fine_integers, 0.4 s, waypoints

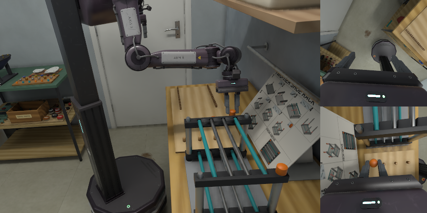R 293 -569 168, -19 -28 -94, -83 56 0, 24. L 372 244 333, 0 0 -100, 0 -100 0, 110. Base. Camera -328 -1053 634, 46 74 -49, 82 -56 -8
29335,-56919,16766,13265,-24977,2372,2359,37153,24357,33324,31410,14,-41,11000,0,0,0

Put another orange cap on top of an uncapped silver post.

27415,-62687,23194,13256,-24966,2369,1600,37141,24369,33324,31410,12,-42,11000,0,-5,-3
